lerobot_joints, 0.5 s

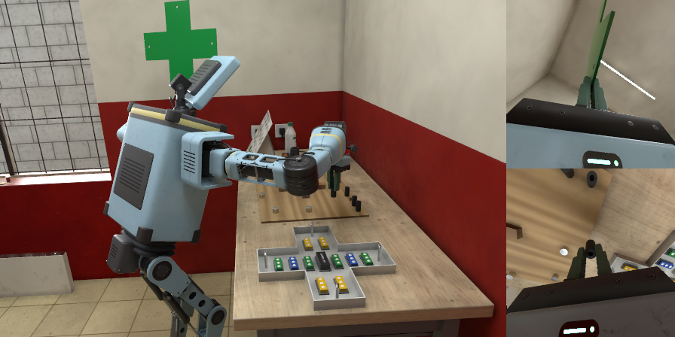R joints 105 82 -70 107 -88 102 30, 414 -483 131, 0 -1 -100, -10 -99 1, 19. L joints 53 -11 25 137 -58 24 132, 345 343 477, 7 3 100, -87 -49 8, 4. Torso joints 440. Base. Camera -624 -1240 635, 62 72 -32, 75 -66 -5
{"right_j1.pos": 104.8, "right_j2.pos": 82.2, "right_j3.pos": -70.1, "right_j4.pos": 106.5, "right_j5.pos": -88.3, "right_j6.pos": 102.0, "right_j7.pos": 30.2, "right_grip.pos": 17, "left_j1.pos": 53.2, "left_j2.pos": -10.6, "left_j3.pos": 24.7, "left_j4.pos": 137.4, "left_j5.pos": -58.5, "left_j6.pos": 23.8, "left_j7.pos": 132.1, "left_grip.pos": 4, "t1.pos": 440.0, "forward.pos": 0.0, "left.pos": 0.0, "turn_left.pos": 0.0}

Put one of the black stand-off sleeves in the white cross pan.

{"right_j1.pos": 107.8, "right_j2.pos": 104.6, "right_j3.pos": -74.0, "right_j4.pos": 123.3, "right_j5.pos": -83.1, "right_j6.pos": 98.5, "right_j7.pos": 36.4, "right_grip.pos": 0, "left_j1.pos": 53.5, "left_j2.pos": -10.1, "left_j3.pos": 24.6, "left_j4.pos": 137.4, "left_j5.pos": -58.7, "left_j6.pos": 23.5, "left_j7.pos": 132.4, "left_grip.pos": 0, "t1.pos": 439.5, "forward.pos": 0.1, "left.pos": -0.1, "turn_left.pos": 0.0}
